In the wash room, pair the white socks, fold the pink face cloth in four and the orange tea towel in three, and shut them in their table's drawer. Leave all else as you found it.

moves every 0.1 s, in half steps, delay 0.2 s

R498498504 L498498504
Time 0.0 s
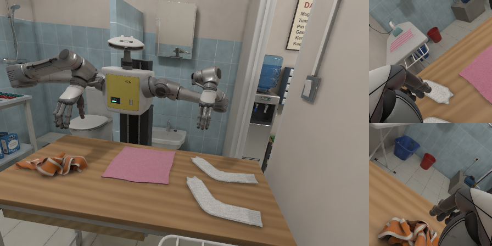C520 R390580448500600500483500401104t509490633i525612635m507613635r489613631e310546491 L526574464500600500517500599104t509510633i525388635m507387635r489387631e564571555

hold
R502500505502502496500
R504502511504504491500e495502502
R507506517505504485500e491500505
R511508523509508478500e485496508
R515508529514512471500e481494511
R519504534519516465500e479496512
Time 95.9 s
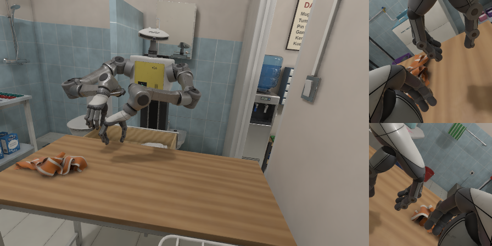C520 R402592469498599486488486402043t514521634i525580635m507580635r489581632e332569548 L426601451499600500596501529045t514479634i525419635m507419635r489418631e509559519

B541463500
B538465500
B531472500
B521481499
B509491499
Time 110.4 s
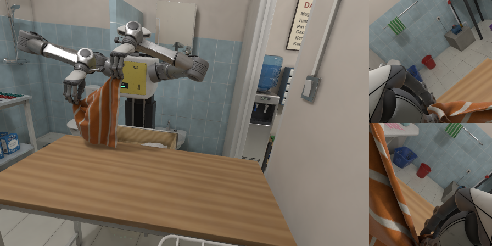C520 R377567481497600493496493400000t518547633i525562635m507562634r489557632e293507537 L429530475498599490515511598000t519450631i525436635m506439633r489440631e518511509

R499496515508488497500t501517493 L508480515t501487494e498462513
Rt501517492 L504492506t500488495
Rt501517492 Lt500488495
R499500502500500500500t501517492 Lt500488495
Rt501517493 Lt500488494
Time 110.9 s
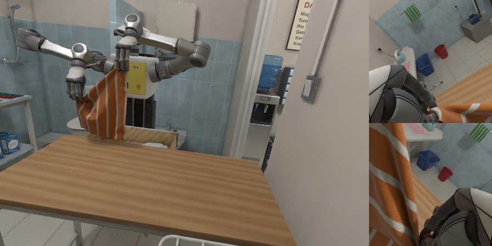C520 R377565486500600500508500400000t518547633i525562635m507562634r489557632e290506541 L431524480500600491504509600000t519450631i525436635m506439633r489440631e519502512

Rt501517493 Lt500488494
Rt501517493 Lt500488494
Rt501517492 Lt500488495
Rt501517492 Lt500488495
Rt501517492 Lt500488495
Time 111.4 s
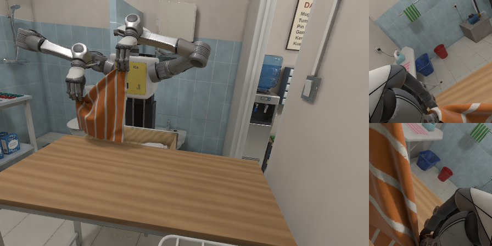C520 R377565486500600500508500400000t518547633i525562635m507562634r489557632e290506541 L431524480500600491504509600000t519450631i525436635m506439633r489440631e519502512

Rt501517493 Lt500488494
R501498503t501517493 Lt500488494
Rt501517493 L501496503t500488494
Rt501517492 Lt500488495
Rt501517492 Lt500488495
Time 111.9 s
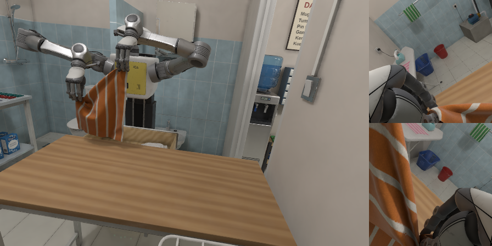C520 R377565486500600500508500400000t518547633i525562635m507562634r489557632e290506541 L431524479500600491504509600000t519450631i525436635m506439633r489440631e519502512

Rt501517492 Lt500488495
Rt501517493 Lt500488494
Rt501517493 Lt500488494
Rt501517493 Lt500488494
Rt501517492 Lt500488495
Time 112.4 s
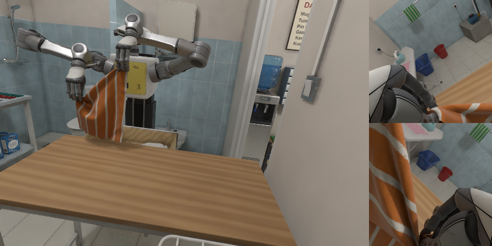C520 R377565486500600500508500400000t518547633i525562635m507562634r489557632e290506541 L431524479500600491504509600000t519450631i525436635m506439633r489440631e519502512

Rt501517492 Lt500488495
Rt501517492 Lt500488495
Rt501517493 Lt500488494
Rt501517493 Lt500488494
Rt501517493 Lt500488494
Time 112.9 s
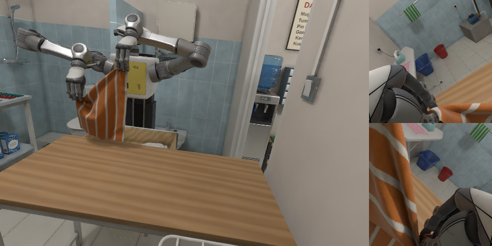C520 R377565486500600500508500400000t518547633i525562635m507562634r489557632e290506541 L431524479500600491504509600000t519450631i525436635m506439633r489440631e519502512

Rt501517492 Lt500488495
Rt501517492 Lt500488495
Rt501517492 Lt500488495
Rt501517493 Lt500488494
Rt501517493 Lt500488494
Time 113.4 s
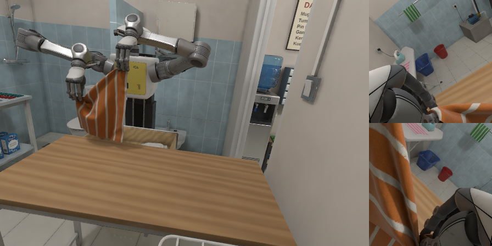C520 R377565486500600500508500400000t518547633i525562635m507562634r489557632e290506541 L431524479500600491504509600000t519450631i525436635m506439633r489440631e519502512

Rt501517493 Lt500488494
Rt501517492 Lt500488495
R499518488498500499500t501517492 L498516486498498499500t500488495e500502500
R494552466496500500500t501517492 L494548457494498499500t500488495e502514496
R492574447496500500500t501517493 L490570433490500502500t500488494e502538487
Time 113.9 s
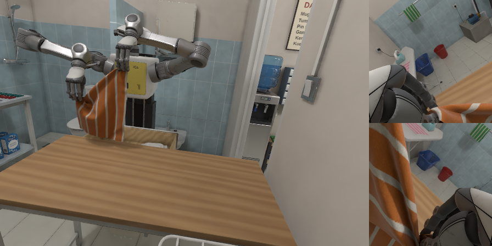C520 R377565486500600500508500400000t518547633i525562635m507562634r489557632e290507540 L431525479500600491504509600000t519450631i525436635m506439633r489440631e519502512

R492578443496500500500t501517493 L491576422490500502500t500488494
R491570445t501517493 L492572420488500501500t500488494
R492558452t501517492 L490566420486500502500t500488495
R493552454t501517492 L490564420484500501500t500488495
R491552454t501517492 L492564416484500501500t500488495e481570480
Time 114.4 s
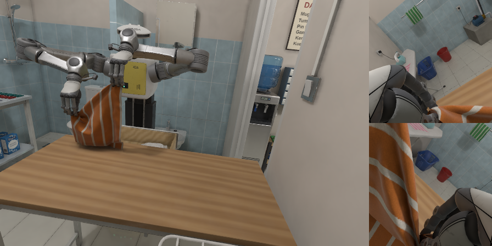C520 R375583472500600498508498400000t518547633i525562635m507562634r489557632e292521535 L429543460500599484503516599000t519450631i525436635m506439633r489440631e517514507

R491552451t501517493e515534483 L491564413486500502500t500488494
R491550451t501517493 L489564412486500502500t500488494
R491546451500500500500t501517493 L490564415484500501500t500488494
R488546452503500499500t501517493 L491566418484500501500t500488495
R487540449506500501500t501517492 L490568420483500503500t500488495
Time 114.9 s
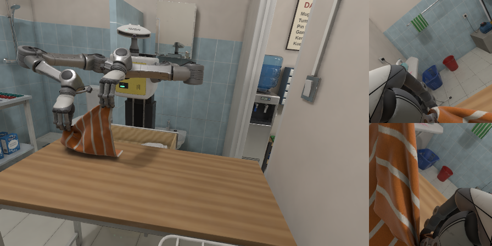C520 R373597459500600498508498400000t518547633i525562635m507562634r489557632e296529530 L426560436499596472503528596000t519450631i525436635m506439633r489440631e511530503

R487538449508500502500t501517492m500494498 L490570420481500502500t500488495e466558488
R488536447511500501500t501517492 L492572420481500502500t500488495
R487534449511500501500t501517493e539508470 L493572423481500502500t500488494
R486530451511500501500t501517493 L495578428484500501500t500488494
R485526453510500503500t501517493m499494498 L494584435487500500500t500488494
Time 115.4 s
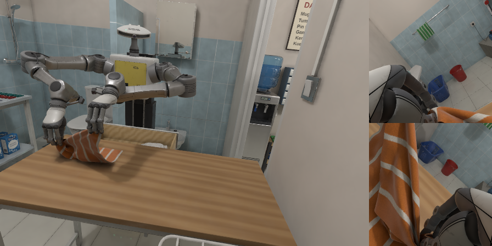C520 R370608445500600506508506401000t518547633i525562635m507562635r489557632e303533524 L423579414499591460503540591000t519450631i525436635m506438634r489440631e503545500

R487524454513500502500t501517492 L494592444490500502500t500488495e451568501
R487522454513500502500t501517492 L496598454492500503500t500488495e451568505
R488518456511500501500t501517492 L497596461493500501500t500488495e446562505
R490514462510500503500t501517492 L496588467t500488495
R492510471508500502500t501517492 L497572474496500500500t500488494
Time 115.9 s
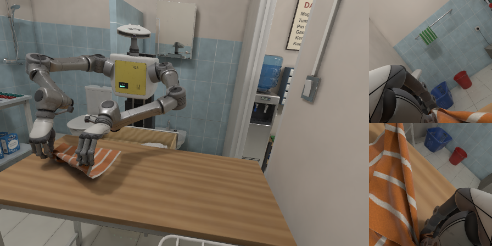C520 R366615432499598518508518402000t518547633i525562635m506562635r489557632e315536518 L421603398498588452503548588000t519450631i525436635m506439634r489440631e491561500

R494508481t501517492 L499552484t500488494
R496504489502500501500t501517492 L499530493497500501500t500488494
Rt501517492 Lt500488495
Rt501518492 L502500501t500488495
Rt501518493 Lt500488495
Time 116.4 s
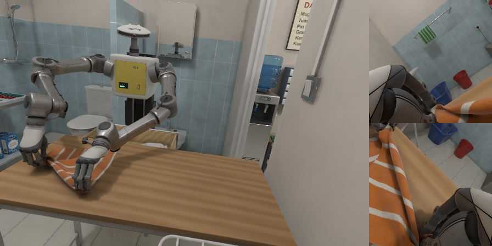C520 R365618426498597524508524403000t518547633i525562635m506561635r489557632e322538515 L420618392498587450503550587000t519450631i525436635m506439634r489440631e483569502

Rt501518493 Lt500488495
Rt501518492 Lt500488494
Rt501515494i498488496 Lt500488495
R499496502t500506498i498492498m500496499r500502500 L501496503t500489495
R498496499t499494501i499499500m500501500r500507500 Lt500491496i499510497m500502499
R499496497t498491501i499502500m500502500r500507500 L501494503t499500500i499506499m501501501r500498500
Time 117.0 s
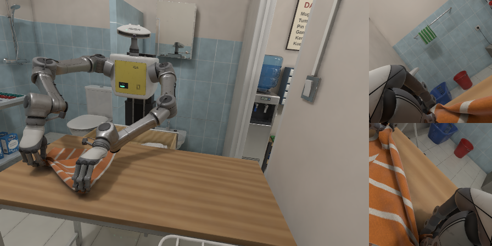C520 R364618426498597524508524403000t518547633i525562636m506561635r489557632e322538515 L420618392498587450503550587000t519450631i525436635m506438634r489440631e483569502

R501496498t498491501 Lt498511502i499500500m501496501r500494500
R501494498t498489501i500505500m500504500r500505500 L501494503t497515503i500498500m500495501r500494500
Rt499496500i500502500m500502500r500502500 Lt497515503
R500496500t499496500i500505500m500505500r500505500 L501494503t498510502i501495501m500495501r500495500
R498496499t500499500i500502500m500502500r500502500 Lt499504500m500497500r500497500
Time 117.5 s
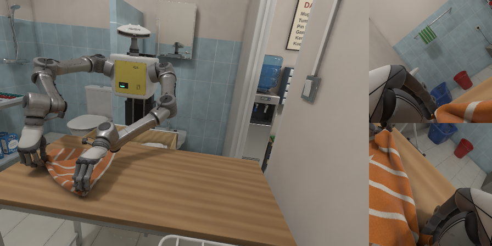C520 R364617424498597524508524403015t516534634i525565636m506565635r489566632e323538514 L420618392498587450503550587013t516463634i525435635m506434635r489434631e484569502

R499494497t499496500i500505500m500505500r500505500 Lt499504499i500495500m500496500r500495500
R501494498t500498500i500502500m500502500r500502500 L501496503t500501500i500498500m500499500r500498500
R501494498t499495500i500505500m500505500r500505500 L501494503t499504500i500496500m500496500r500496500
R498484499t500498500i500502500m500502500r500502500 L500482504t500502500r500498500
R500464500t499495500i500505500m500505500r500505500 L501464507t499505500i500495500m500495500r500495500
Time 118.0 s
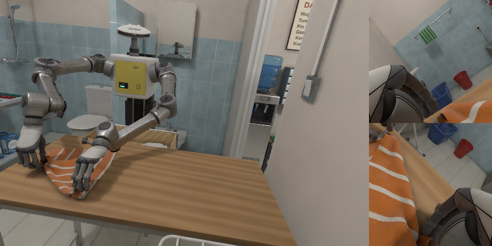C520 R364616423498597524508524403023t515531634i525570636m506570635r489571632e325538514 L421617392498587450503550587024t515469634i525430635m506430635r489429631e484568502

R499444506t500498500i500502500m500502500r500502500 L502444519t500502500i500498500m500498500r500498500e520468492
R498432517t499495500i500505500m500505500r500505500 L499428538502500501500t499504500i500496500m500496500r500496500e535460492
R497442530t500498500i500501500m500502500r500502500 L499436553509498500500t500502500i500498500m500498500r500498500e533456492
R496464531498500499500t499495500i500504500m500505500r500505500 L497462565522496500500t499505500i500495500m500495500r500495500
R494484535498500499500t500498500i500502500m500502500r500502500e471484515 L494482577533496501500t500502500i500498500m500498500r500498500
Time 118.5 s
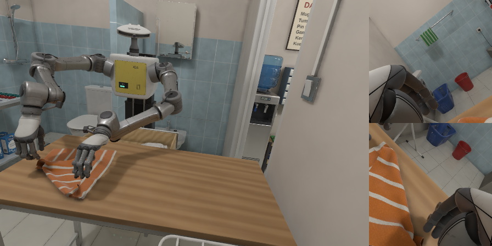C520 R364604426498597524508524403034t514526634i525576636m506576635r489577632e320530516 L421604399498588452502548588034t514474634i525424636m506424635r489423631e492560500

R493494541498500499500t499495500i500505500m500505500r500504500e467484517 L494494590536496500500t499505500i500496500m500496500r500496500
R495496547497500501500t500498500i500502500m500501500r500501500 L494494599536496500500t500502500i500499500m500499500r500499500
R496496549497500501500t499495500i500504500m500504500r500504500 L495496602536496500500t499505500i500495500m500495500r500495500
R495496551496502498500t500498500i500502500m500501500r500502500 L496494600536494500500t500502500i500498500m500498500r500498500e510476498
R492498552t499495500i500505500m500505500r500505500 L495498602537494498500t499505500i500495500m500495500r500495500e505478498
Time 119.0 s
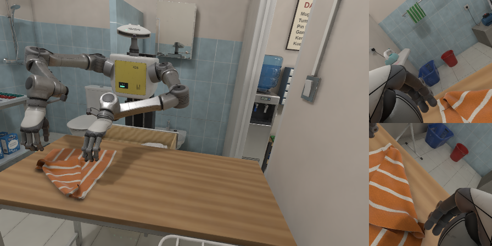C520 R362601436498598521508521402043t514521634i525580636m506580635r489581632e309525521 L419602423499598480499520598043t514479634i525420636m506420635r489419631e500553500

R492498552498500499500t500499500i500502500m500502500r500502500 L495498602538494499500t500502500i500499500m500499500r500499500e504480497
R493498550497500501500t499496500i500504500m500505500r500505500 L494498599538496501500t499504500i500496500m500496500r500496500e501488498
R496498545t500498500i500501500m500501500r500502500 L496496587531496500500t500501500i500498500m500499500r500498500e501488498
R497498534498500499500t499496500i500504500m500503500r500504500 L496496567525498499500t499503500i500496500m500496500r500496500e496494498
R498500521m500502500 L500498542516498499500m500498500e496498498
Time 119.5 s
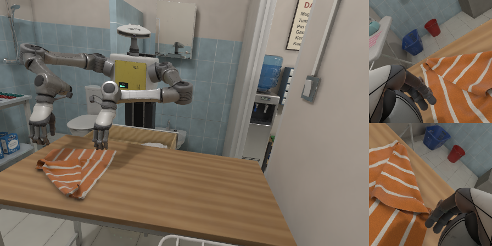C520 R361601449498598517507518402053t513516634i525585636m506586635r489586632e299523528 L418601450499600510494490599053t513484634i525414636m506414635r489414631e503548500

Ri500502500 L499500520
R501498503
hold
hold
R508536479487496498500t500501500r500499500 L503536486487496498500
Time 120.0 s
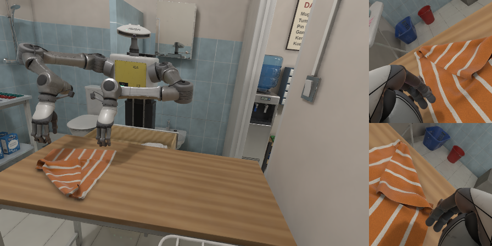C520 R360601451499599517507517402057t513514634i525588636m506588635r489589632e297524529 L418602455499599517493483598057t513486634i525412636m506413635r489412631e503548500

R512572457474492498500 L507572468474492498500
R512586452472492498500i500499500m500499500 L509586462474490498500
R510574461479492497500 L508574470479492498500
R508556475487496498500 L505556480e488534505
R504538487 L503538488
